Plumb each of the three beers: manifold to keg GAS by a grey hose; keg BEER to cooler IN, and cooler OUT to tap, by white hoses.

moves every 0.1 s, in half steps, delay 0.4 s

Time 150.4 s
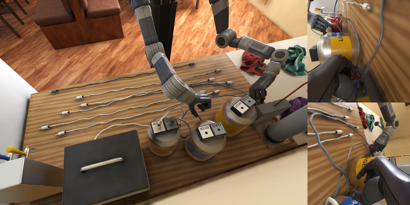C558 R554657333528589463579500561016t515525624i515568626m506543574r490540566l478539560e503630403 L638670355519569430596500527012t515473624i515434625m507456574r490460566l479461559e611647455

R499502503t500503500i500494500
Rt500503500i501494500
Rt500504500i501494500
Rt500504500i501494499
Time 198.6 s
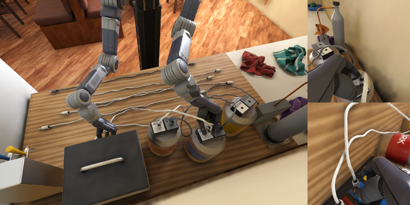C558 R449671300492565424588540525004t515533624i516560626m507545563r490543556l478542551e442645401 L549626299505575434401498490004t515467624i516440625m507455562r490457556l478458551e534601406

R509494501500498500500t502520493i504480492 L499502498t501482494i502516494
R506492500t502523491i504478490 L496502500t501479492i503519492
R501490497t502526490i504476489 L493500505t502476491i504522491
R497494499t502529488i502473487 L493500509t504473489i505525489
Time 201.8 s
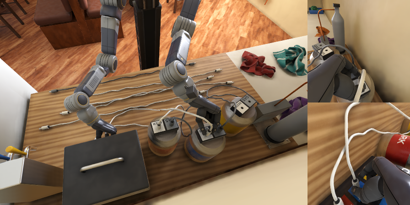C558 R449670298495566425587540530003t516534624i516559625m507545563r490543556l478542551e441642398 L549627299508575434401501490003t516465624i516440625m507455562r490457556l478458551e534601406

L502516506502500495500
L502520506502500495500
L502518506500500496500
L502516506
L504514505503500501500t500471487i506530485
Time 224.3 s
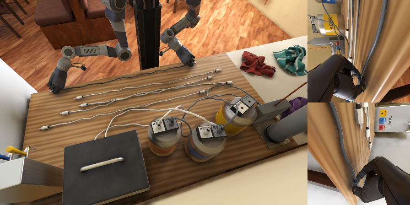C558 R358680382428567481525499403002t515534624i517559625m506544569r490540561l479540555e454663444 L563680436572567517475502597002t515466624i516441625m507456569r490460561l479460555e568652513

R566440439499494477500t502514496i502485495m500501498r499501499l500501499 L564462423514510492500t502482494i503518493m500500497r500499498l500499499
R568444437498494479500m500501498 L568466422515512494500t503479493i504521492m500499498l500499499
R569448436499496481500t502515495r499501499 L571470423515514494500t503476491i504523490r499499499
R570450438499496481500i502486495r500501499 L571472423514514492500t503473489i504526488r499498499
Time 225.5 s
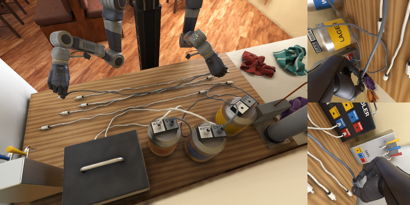C558 R400644349463589474530485406004t516534624i516560626m506545562r490542556l478542551e443657422 L598653392585551517499471596002t513465624i517440625m507455563r490457556l478458551e557662469

R597462473500498485500 L565500447520532492500
R597464479502498482500 L557508458520532492500
R600464486502498484500 L546516475520532492500
R602468492502498484500 L536522488519534493500
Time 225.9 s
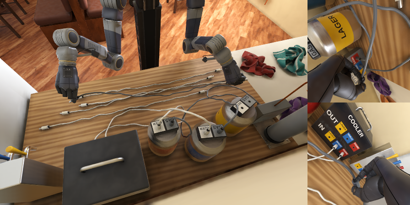C558 R420635338476593474530482406004t516534624i516560626m506545562r490542556l478542551e445653412 L615649375590543509512455588003t516466624i517441625m507455563r490457556l478458551e561658452

R602470497502500484500 L525528499519534495500t503474489i503525489
R601472501502500484500 L518530508517534495500t502482493i502518493
R604474507502498484500 L513526512516534496500t502487496i501513496
R603478511502498484500 L511522513516534496500
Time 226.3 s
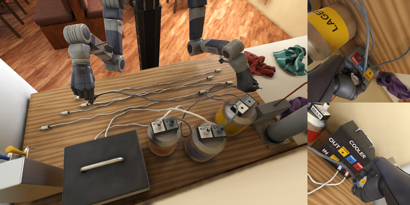C558 R442627333487596475529480406004t516534624i516560626m506545562r490542556l478542551e450649405 L628650365593537494528440575003t517466624i517441625m507455563r490457556l478458551e567655445

R602480514502500484500 L510520509516534496500i501514495
R603480515505500485500 L511516506516536498500t500487496
R603482515505500485500 L510512503514534499500
R604484517505500485500 L511508500513532499500
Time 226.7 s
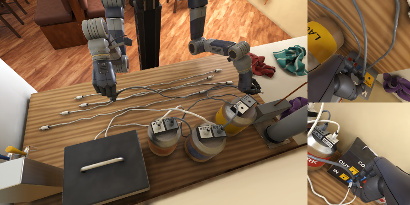C558 R465622333499597477527478406004t516534624i516560626m506545562r490542556l478542551e457646401 L632656364590535475543430557003t517466624i517440626m507455563r490457556l478458551e570656449

R602484520504500483500 L510506498511528500500
R603486522504498483500 L510504494509524501500
R602488520505500485500 L513506489506518500500
R602488520505500485500 L515506488504512500500
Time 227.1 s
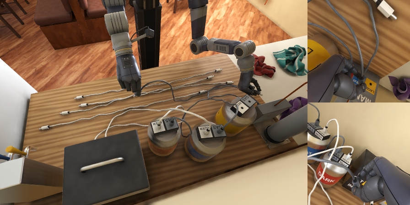C558 R489618336510598480524478405004t516534624i516560626m506545562r490542556l478542551e467643399 L634660365582537457554424536004t518466624i516440625m507455563r490457556l478458551e573656450

R602488518506500483500 L511504489t498487496
R603490515506500483500 L506502493
R602492514507500484500
R603494511507500484500 L498498501
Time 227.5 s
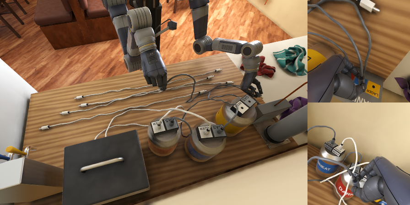C558 R513615340521596484522479405004t516534624i516560626m506545562r490542556l478542551e477641399 L637662362573541445559422520004t518466624i516440625m507455563r490457556l478458551e577654448

R604496507508502482500t501516495i503484494r500501500
R602498503508502482500t502519493i504481492
R602500497508500482500t502522492i504478491
R602502492509500479500t503525490i504476489
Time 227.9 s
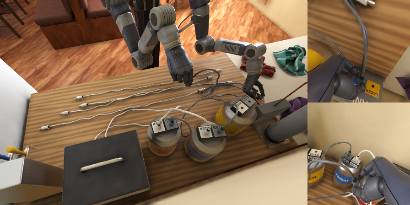C558 R537613344532594489520482404004t516534624i516560626m506545562r490542556l478542551e487637401 L639663360571542444560422517004t516466624i516440625m507455563r490457556l478458551e579652447

R599506485512502476500t504528488i504473487
R594508478514502475500t504531486i506471485
R582512472515502477500i506471486
R566516470515504477500
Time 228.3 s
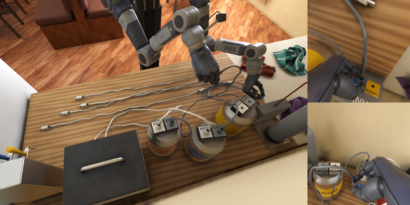C558 R561612344544590495517486402003t515534624i517559625m506545562r490543556l478542551e496632403 L639663360571542444560422518004t515466624i516440625m507455563r490457556l478458551e579652447

R541518469512504480500
R521518466508502486500
R506516472503502492500
R499512481
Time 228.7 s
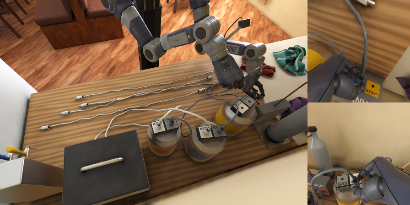C558 R583614340558581504514495401003t515534624i516559625m506545562r490543556l478542551e503625404 L639663360571542444560422518004t515466624i516440625m507455563r490457556l478458551e579652447

R496506491499500498500t504527489i505474488
Rt503519493i503481492r500500499
Rt503514496i502486495
hold
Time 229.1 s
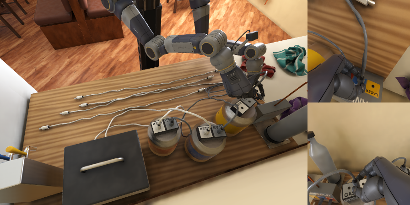C558 R590618334566575508512500401003t515534624i516559625m506545562r490543556l478542551e505622403 L639663360571542444560422518004t515466624i516440625m507455563r490457556l478458551e579652447

hold
hold
R494498500 L496496501
L494496502
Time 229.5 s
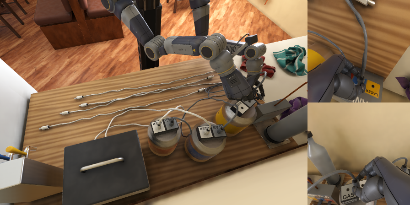C558 R590619332566574508512500401004t515534624i516560625m506545562r490543556l478542551e504622403 L639663360571542444560422518004t515466624i516440625m507455563r490457556l478458551e579652447

hold
hold
hold
R504498505501500497500 L507502506502502499500
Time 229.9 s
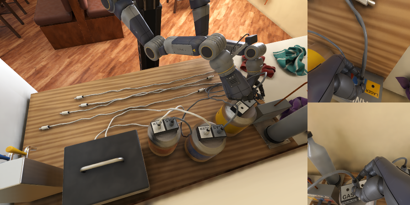C558 R590619332566574508512500401004t515533625i516560625m506545562r490543556l478542551e504622403 L639663360571542444560422518004t515466624i516440625m507455563r490457556l478458551e579652447

R512498508502500495500 L517506511
R520502512502500493500 L527512509502500499500
R524506512500500494500 L531516507503500501500
R523510510500500496500 L529514504
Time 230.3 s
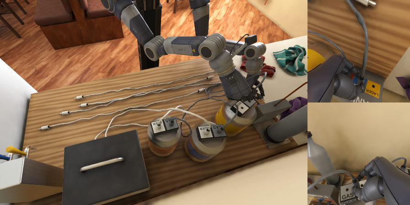C558 R590619332567574508512500401004t515533625i516560625m506545562r490543556l478542551e504622403 L638663361571542444560422517004t515466624i516440625m507455563r490457556l478458551e578652447

R520512507 L526512501502500499500
R512512502501500497500 L517510493
R504514500 L511508489
R500510500 L505504490
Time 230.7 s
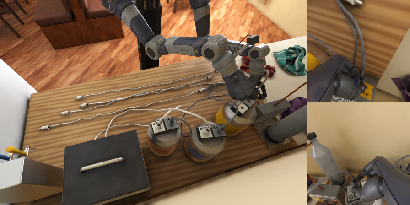C558 R596621334570571509512500401004t515533625i516560625m506545562r490543556l478542551e506622404 L646667362571543444560422515004t515466624i516440625m507455563r490457556l478458551e581651447

R500508500 L502500493
L499500496
L497498499
hold
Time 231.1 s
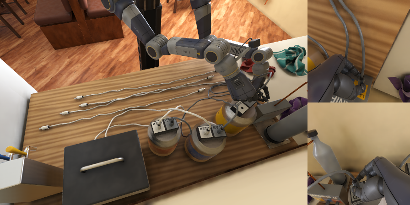C558 R598624334570570509512501401004t515533625i516560625m506545562r490543556l478542551e506622405 L649669360571543444560421515004t515466624i516440625m507455563r490457556l478458551e583650445

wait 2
R496498501499500496500 L499500498497502499500
R498500501498500494500 L501500497
R497502499 L502502495
R497502499 L503502490500502500500
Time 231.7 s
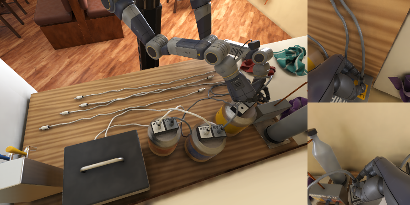C558 R599625334570570509512501401004t515533625i516560625m506545562r490543556l478542551e506622405 L649670360571543444560421515004t515466624i516440625m507455562r490457556l478458551e583649445

R499504498 L501502491
R500506500 L501500491t501484495i503517494
R500504500 L500502494t501481494i503519493
R498504501 L498502494t502478492i504522491
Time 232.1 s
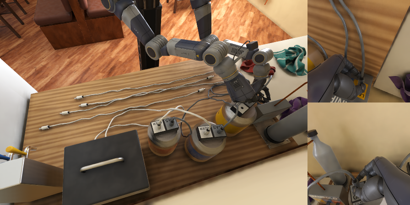C558 R599625334572569509512500401004t515533625i516560625m506545562r490543556l478542551e505623405 L650670358570543443560421514004t515466624i516440625m507455562r490457556l478458551e584649444

R500502500 L496502495t502475490i505525489
R502500499 L495502493t503473488i506528487
R499500498 L498502494t503470486i506531485
R496500495 L503502497
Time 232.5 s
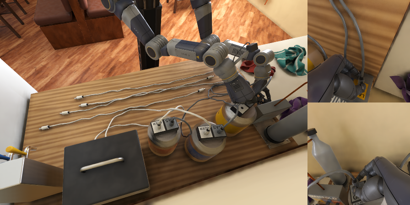C558 R599626334572569509512500401004t515533625i516560625m506545562r490543556l478542551e505623405 L650671357569543442560421514003t516466624i515440626m507455562r490457556l478458551e584648444

R490500497499502498500 L506500498t503471487
R489500500 L506496498
R491502504 L503494497
R494502507 L500490496
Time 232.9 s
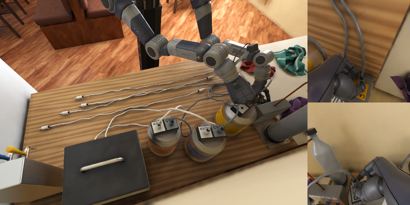C558 R600627333572569509512500401004t516533625i516560625m506545562r490543556l478542551e506623405 L650671357569543442560422514002t516465624i516440625m507455562r490457556l478458551e584648443

R499502509498500501500 L496490495
R504502509 L493492494499500498500
R504500505t501518494i503483494 L493498492
R504502500t502521492i504480492 L493500492
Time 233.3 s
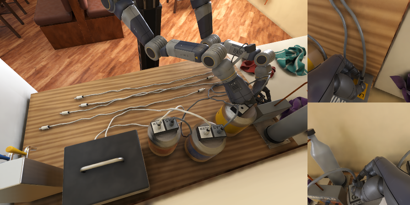C558 R598627333573568508511499401004t517533625i516560625m506545562r490543556l478542551e505624405 L651671357569544442561422513002t516465624i516440626m507455562r490457556l478458551e585648443

R503502497t502524490i504477490 L495502493
R499502496t502522491i503479491 L500504494500500500500
R494502496497500499500t502517494i499483493 L502500493502500499500
R493506498495500498500t503521493i499480492 L503496490503500501500
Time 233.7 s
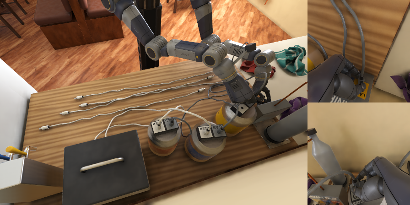C558 R599627334572569507511498401004t516534625i516560625m506545562r490543556l478542551e505625406 L650670356569543442560421513002t516465624i516440626m507455562r490457556l478458551e585648443

R494512500494500500500t504524491i503477490 L503496486503502501500
R494516500494500500500t503527489i503475489 L503496486502502499500
R494520500494500500500t503529487i505472487 L502494484504502499500
R496522501496500501500t502530486i506471486 L502494482
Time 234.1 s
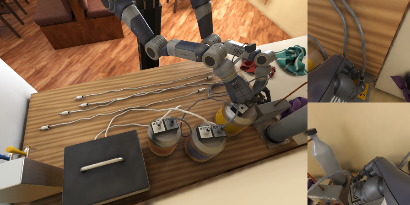C558 R599627334573568506512497401004t516534624i516559625m506545562r490543556l478542551e505624406 L650671356568544442561422512002t516465624i516440626m507455562r490457556l478458551e585647442

L501498487
R496512501 L500498489
R497504499505500502500 L498498494497498497500
R497498499510500503500 L497498497495498498500
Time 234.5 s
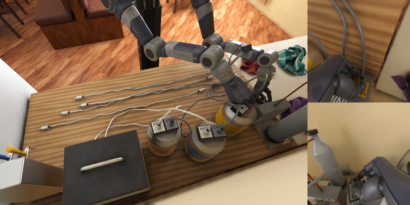C558 R599628334573568502511491401003t518534624i516560625m506545562r490543556l478542551e504627407 L651670355567547442562422508002t517465624i516440626m507455562r490457556l478458551e587645440

L497498497
R496498501 L497498497497498499500
R496498501
hold
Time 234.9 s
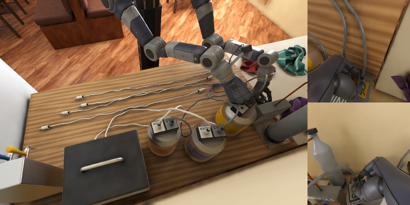C558 R599629334573568504512493401003t518535624i516560625m506545562r490543556l478542551e504627407 L651670355567546442561422509002t517465624i516440626m507455562r490457556l478458551e587645440

L498498501500500500500
hold
hold
hold
L498498501500500500500
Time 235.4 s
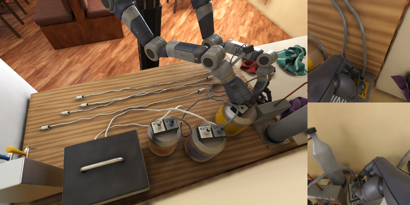C558 R599629333573568505511495401003t518535624i516560625m506545562r490543556l478542551e504626406 L651670355568546442562422510002t516465624i516440626m507455562r490457556l478458551e586646441

hold
hold
hold
hold
hold
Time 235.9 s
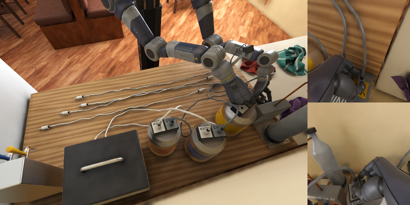C558 R599629333573568505511495401003t518534624i516560625m506545562r490543556l478542551e504626406 L651670355567546442562422510002t516465624i516440626m507455562r490457556l478458551e587646441

L498498501500500500500
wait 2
R496498501503500501500t501528488i505472487m500500501r500500501 L497498499499498496500t502473488i505529486m500500501r500500501
R499496503503500503500t499517494i503483494m500500503r500499502l500500502 L497500497496496495500t501484494i503518493m499500503r500502503l500501501
R499496503503500507500t498502499i500497499m500499508r500498506l501497505 L497500499494494496500t499498499i500504498m499501508r500501505l501501504
R501492502502500510500t498496500i499503500r500497507l501498507 L496500501494494496500t499505501i499497500r500501505l501502505
R501482502504500509500t498496500i499503500r500499507 L492502512495494498500m500500508r500501504l500501504
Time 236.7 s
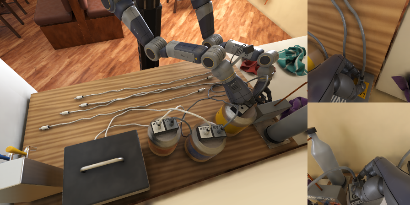C558 R599629333573568505511495401003t518534624i516560625m506545562r490543556l478542551e504626406 L651670355567547442563423510002t516465624i516440626m507455562r490457556l478458551e587646441

R498472501503500507500t499497500i499503500m500500502l500500504 L487504522497494497500t500505501m500499507r500500502
R496470501i500501500m500500502r500500502 L487504527t500502500m500499506r500500502l500500502
R497476503t500501500m500500502r500500501 L487504527500500500500m500499506r500500502
R497484503t500501500m500500502 L488504518m499498506r500500502l501500502
